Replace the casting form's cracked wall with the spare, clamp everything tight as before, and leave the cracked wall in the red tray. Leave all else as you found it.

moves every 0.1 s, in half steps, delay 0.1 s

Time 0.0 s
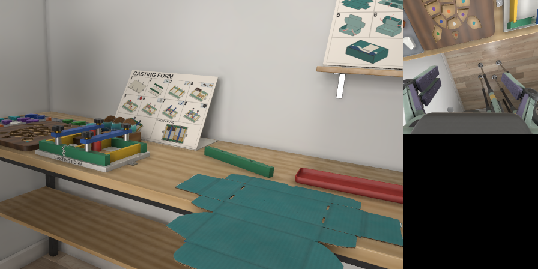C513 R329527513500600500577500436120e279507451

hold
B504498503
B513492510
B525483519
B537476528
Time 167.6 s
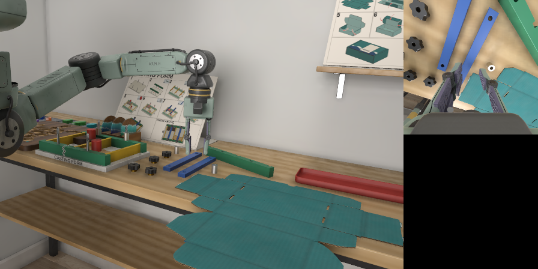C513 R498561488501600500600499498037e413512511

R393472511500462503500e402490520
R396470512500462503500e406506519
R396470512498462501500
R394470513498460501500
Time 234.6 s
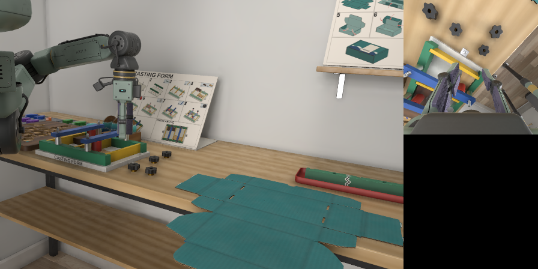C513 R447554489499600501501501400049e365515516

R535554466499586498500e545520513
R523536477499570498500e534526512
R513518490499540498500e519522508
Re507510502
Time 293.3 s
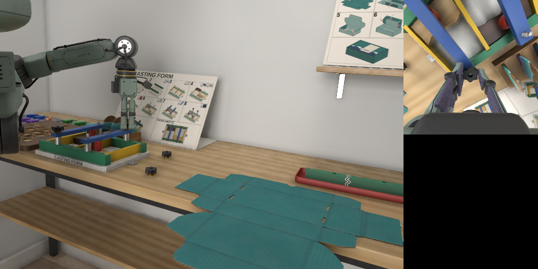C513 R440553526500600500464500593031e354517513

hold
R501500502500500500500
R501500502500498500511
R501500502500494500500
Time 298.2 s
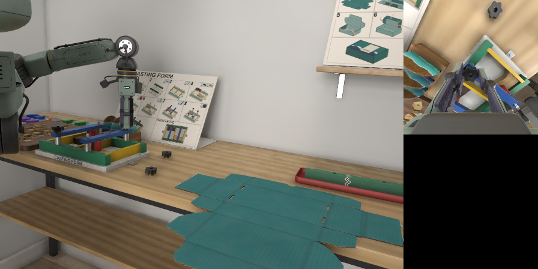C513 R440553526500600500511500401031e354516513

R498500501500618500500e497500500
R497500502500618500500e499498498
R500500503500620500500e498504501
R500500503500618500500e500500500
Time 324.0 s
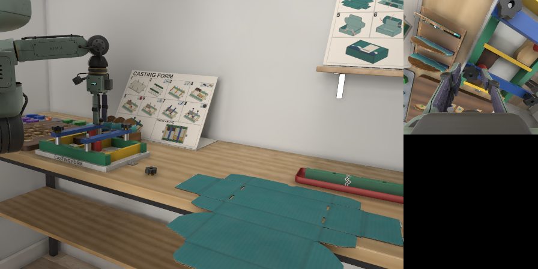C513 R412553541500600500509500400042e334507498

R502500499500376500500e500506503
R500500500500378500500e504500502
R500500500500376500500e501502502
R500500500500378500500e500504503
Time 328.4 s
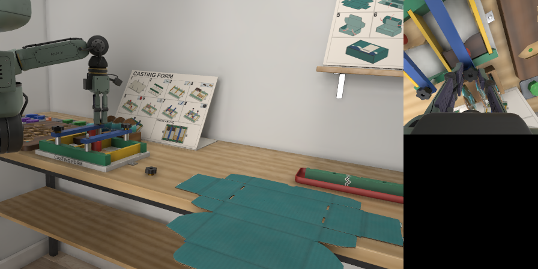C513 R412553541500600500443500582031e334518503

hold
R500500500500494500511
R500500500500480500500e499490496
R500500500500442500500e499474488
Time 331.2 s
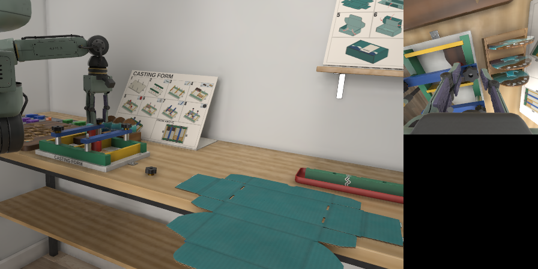C513 R412553541500600500556500583042e334508498

R500500500500472500500
hold
hold
R500500500500508500460
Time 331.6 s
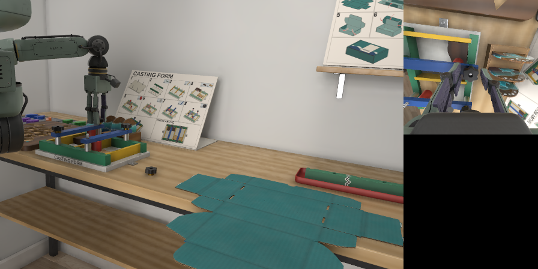C513 R412553541500600500537500593042e334507498

R500500500500520500460
R500500500500556500460
R500500500500596500462e501536517
R500500500500616500500
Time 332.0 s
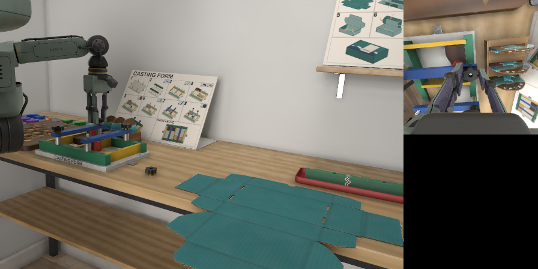C513 R412553541500600500561500579032e334510499

R500500500500622500500e502532516
R500500500500620500500e501508504
R500500500500618500500e500500500
R499500498500620500500e499498498
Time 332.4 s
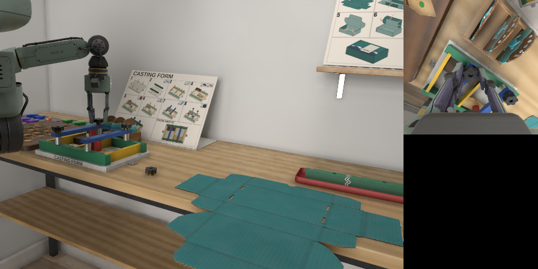C513 R412553541500600500600500504031e334516502

R499500498500622500500e500500500
R499500498500620500500e499496498
R497500500500618500500e500508503
R498500501500620500500e499500498
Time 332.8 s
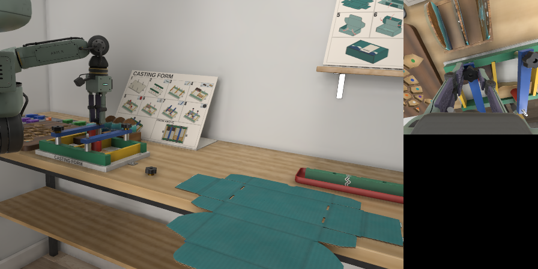C513 R412553541500600500558500419031e334516502

R498500501500618500500e497504500
R498500501500618500500e498494497
R498500501500618500500e497502500
R498500501500620500500e498496497
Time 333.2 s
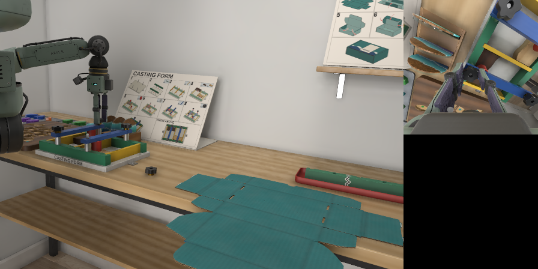C513 R412553541500600500475500403031e334516502

R498500501500618500500e500502500
R498500501500620500500e498496497
R500500503500620500500e498506501
R500500503500618500500e499498498
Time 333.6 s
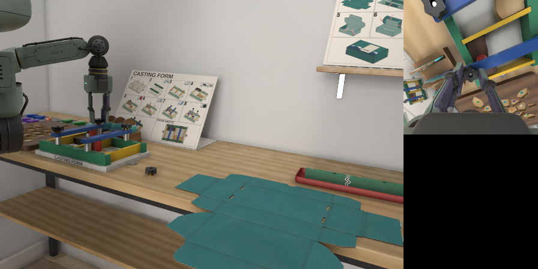C513 R412554540500600500409500458031e334516502

R500500503500616500500e498506501
R500500503500618500500e499496498
R500500503500622500500e501502502
R500500503500622500500e500518507
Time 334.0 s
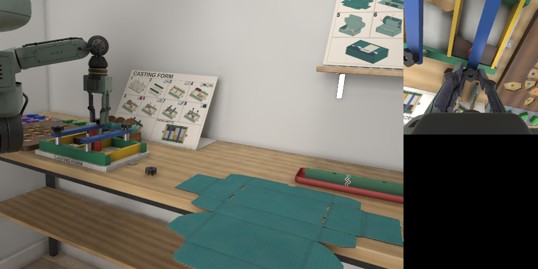C513 R412554541500600500405500532031e334516502

R501500502500612500500e502530513
R501500502500568500500
R501500502499526498500
hold
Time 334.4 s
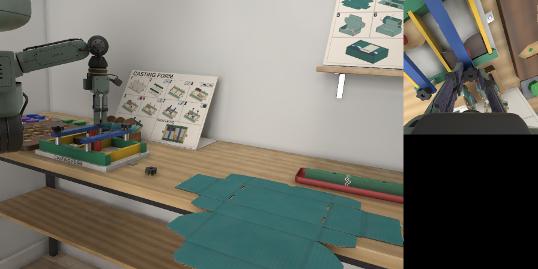C513 R412554541500600500443500582031e335520504

hold
R501500502500492500510
R501500502500480500500
R501500502499442498500e498480491
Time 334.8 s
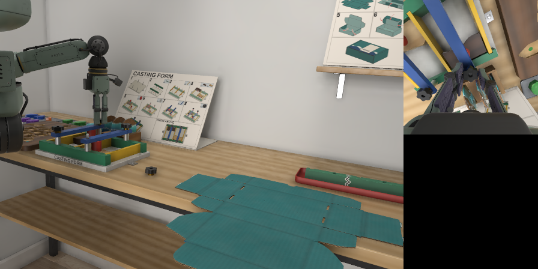C513 R412554541499600500439499579037e335520504

R500500500499402498500
R499500498500384500500e495460481
R500500500500380500500
R500500500500378500500e500452477
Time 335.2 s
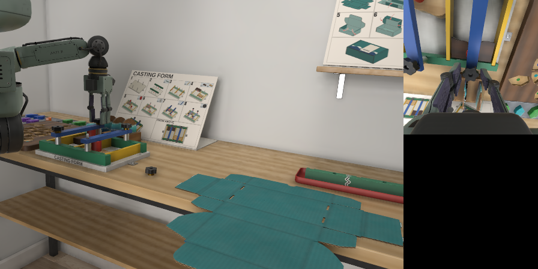C513 R412554541500600500401500514042e334513500

R500500500500380500500
R500498500500380500500e500480490
R500500500500382500500e500496497
R500500500500380500500e500502500
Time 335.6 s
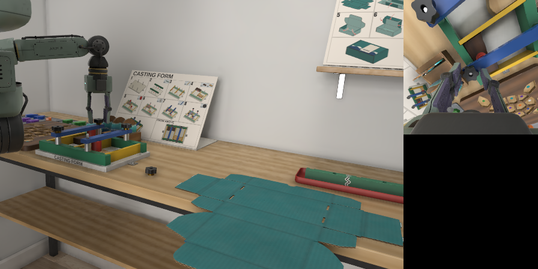C513 R412554541500600500420500441042e334507498

R500500500500380500500e500506503
R500498500500378500500e500498500
R500500500500380500500e500498500
R500500500500380500500e502496499
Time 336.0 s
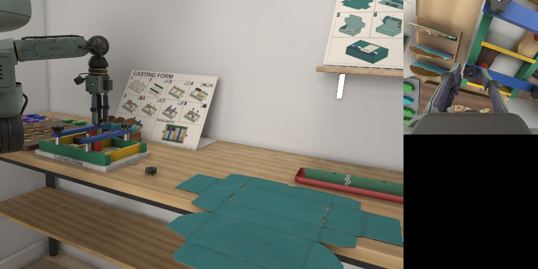C513 R412554541500600500505500400042e334507498

R500500500500380500500e500506503
R500500500500380500500e501500502
R500500500500382500500e500504503
R500500500500382500500
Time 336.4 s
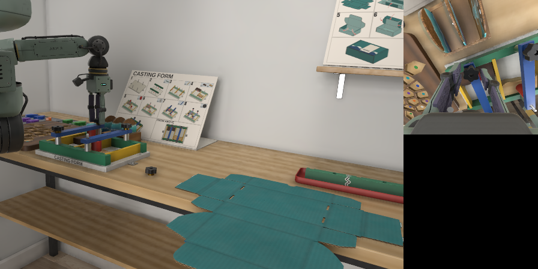C513 R412554541500600500573500431042e334507498

R500500500500378500500e500500500
R500500500500380500500e502504503
R500500500499380498500e500502500
R500500500500380500500e500496497
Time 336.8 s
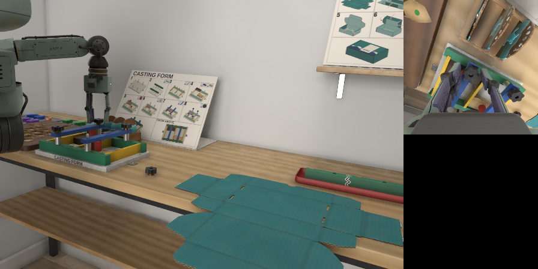C513 R412554541500600500597500523042e334507498

R500498500500380500500e500496497
R500500500500382500500e500506503
R500500500500386500500
R500500500500428500500e499496498
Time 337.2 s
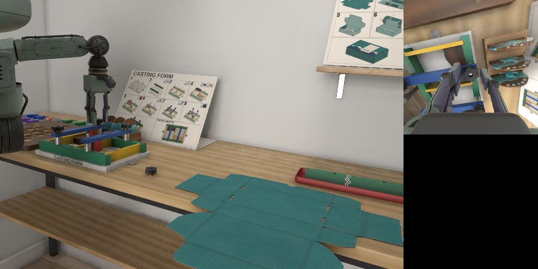C513 R412554541500600500555500584042e334507497

R500500500500472500500
hold
R500500500
R500498500500500500460
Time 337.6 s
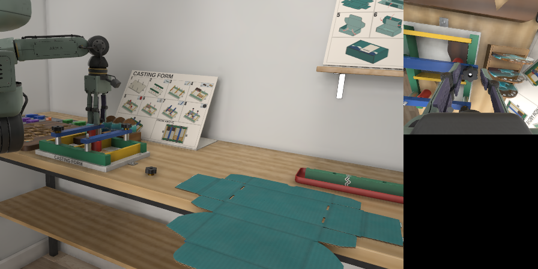C513 R412554541500600500535500594042e334507497

hold
R500500500
hold
hold
hold
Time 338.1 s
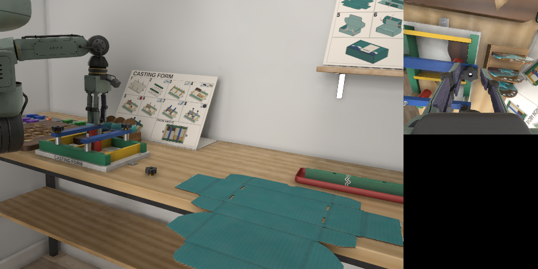C513 R412553541500600500535500594041e334507497

hold
hold
hold
hold
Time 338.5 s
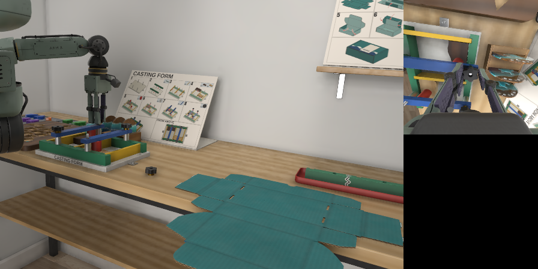C513 R412553541500600500535500594032e334507497

hold
hold
R500500500500508500500
R500500500500546500500
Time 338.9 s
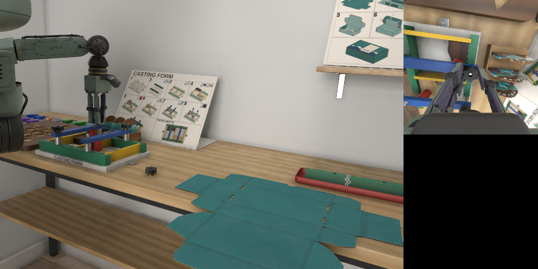C513 R412553541500600500537500593031e334507497

R500500500500586500500e499532516
R500500500500608500500
R500500500500612500500e501538517
R500500500500612500500e500530513
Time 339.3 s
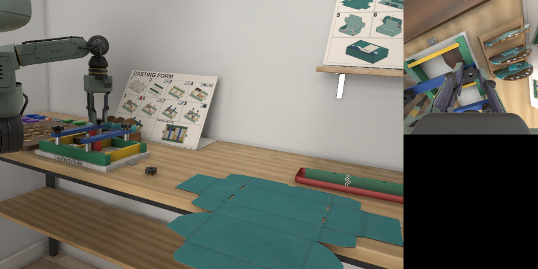C513 R412553541500600500583500556031e334513500

R500500500500614500500e500506503
R500500500500612500500e500506503
R499500498500610500500e499498498
R497500500500612500500e500502500
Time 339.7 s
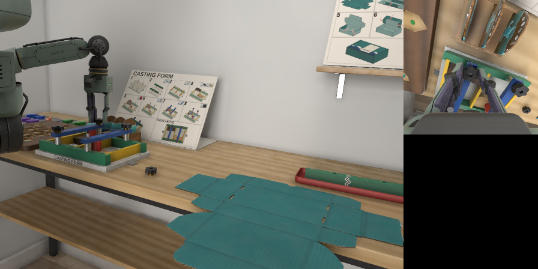C513 R412553541500600500597500478031e334516502

R498500501500612500500e499492496
R498500501500614500500e500502500
R498500501500612500500e499498498
R498500501500610500500e499498498
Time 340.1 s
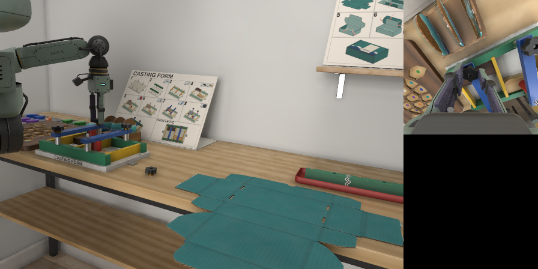C513 R412554541500600500541500409031e334516502

R498500501500610500500e500506503
R498500501500612500500e500500500
R498500501500612500500e500500500
R498500501500614500500e498496497
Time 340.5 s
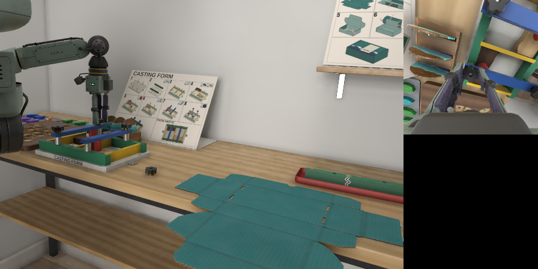C513 R412554540500600500463500407031e334516502

R500500503500614500500e500506503
R500500503500612500500e498496497
R500500503500612500500e500502500
R500500503500610500500e500500500
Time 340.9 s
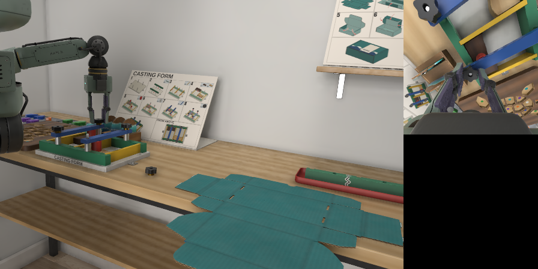C513 R412554540500600500411500455031e334516502

R500500503500610500500e500500500
R500500503500596500500
R500500500500576500500e500506503
R499500498500546500500
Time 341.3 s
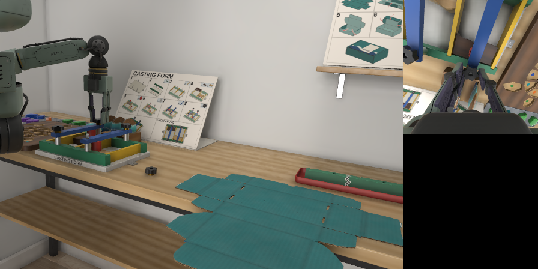C513 R412554541500600500403500524032e334517502

Re496494495
hold
hold
R499482498500506500516
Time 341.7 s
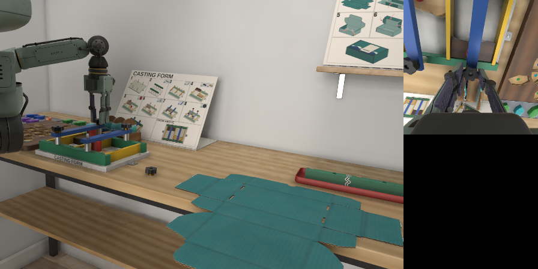C513 R412554541500600500406500535032e334516502

R502464493500504500500
R519452475500496500500e515468496
R539464455500486500500e520464497
R556482438500474500500e524464499
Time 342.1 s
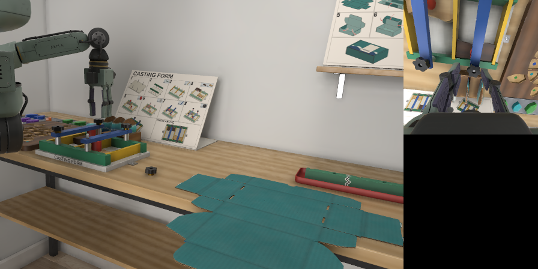C513 R416546536500600501405500532048e337511501

R563492424500464500500e528462501
R570498417498452501500e534460502
R571500415497442500500e542476513
R571502418499438498500e550492522
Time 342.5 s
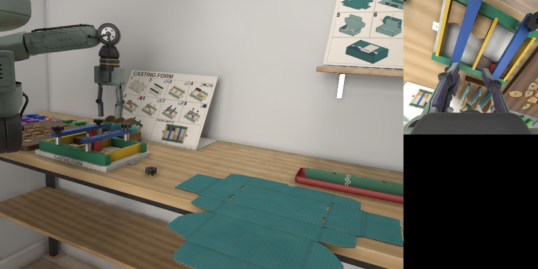C513 R429545522499600501400499505048e342504501

R571502418499436498500e555496526
R569508419500436500500e564504532
R568516421500436500500e569514535
R565532423499436498500e571518534
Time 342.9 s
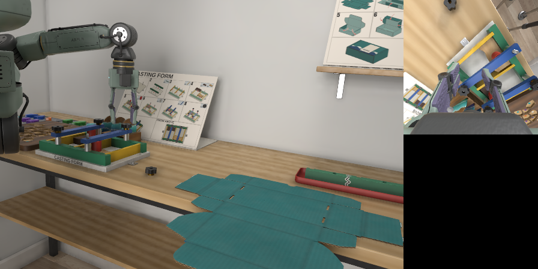C513 R445547503499600501411500454048e357504509

R563544424499436498500e570516529
R559552430499440498500e573520527
R561556428499440498500e581528527
R558552434499450498500e581526521
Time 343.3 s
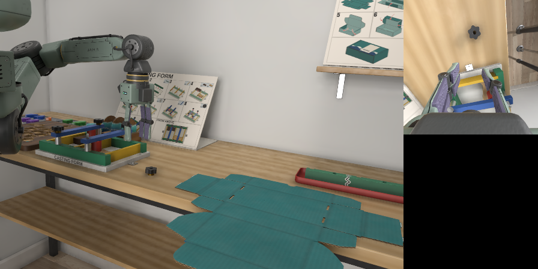C513 R457556489500600501435500424048e369506513

R556550435499460498500e583528517
R543540447499474498500e571532514
R531530461499484498500e550524507
R515516481
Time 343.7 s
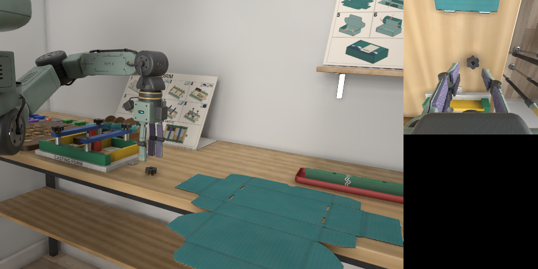C513 R468566476500600500458500409048e389513517

R505504494500498500500
hold
hold
R498516501
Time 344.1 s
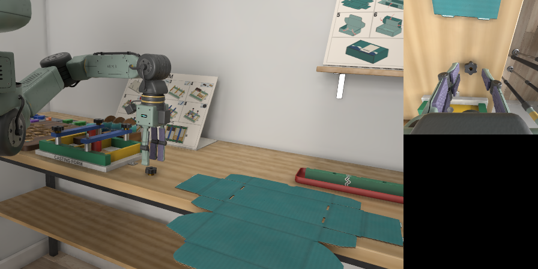C513 R469567475500600500459500409048e390513517

R498530501
R500538500500502500500
R500534500
R499522498
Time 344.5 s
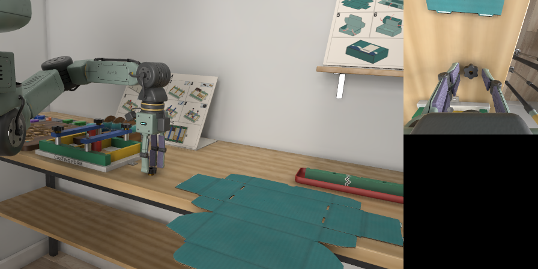C513 R469574475500600500458500409048e390517519

hold
hold
hold
R501500502500500500460
R501500502500500500460
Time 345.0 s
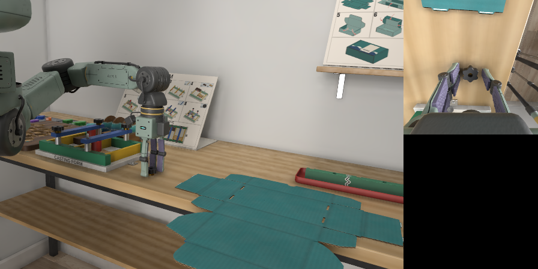C513 R469575475500600500458500409048e390517519

R500500500500500500460
R500500500500500500460
hold
R500500500
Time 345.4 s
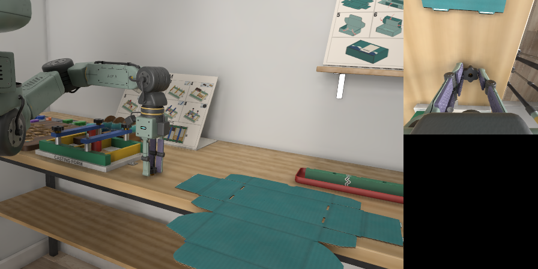C513 R469575475500600500458500409032e390517519

hold
hold
R500488500
R500470500
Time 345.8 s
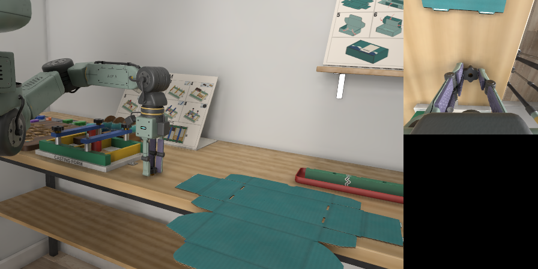C513 R469575475500600500458500409031e390517519

R494454502500480500500e488470491
R481448505500446500500e472456486
R469448509500418500500e464476492
R458456512498406501500e451482492
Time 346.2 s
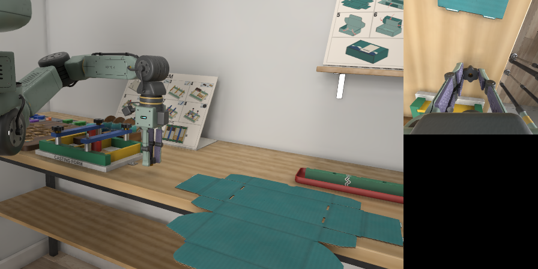C513 R466565476500600501483501401031e385511517

R451464515498400501500e446494496
R448466514500398500500e439484489
R448466514500396500500e440488488
R447466516500398503500e438480482
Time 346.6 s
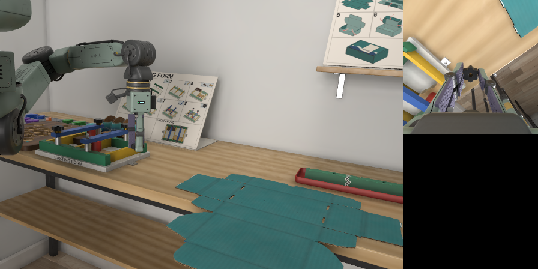C513 R457558478501600500545500411031e375509515

R447466516498398501500e437480477
R448466514498396501500e436482476
R448468514498398501500e439488476
R447470516500398503500e439490473
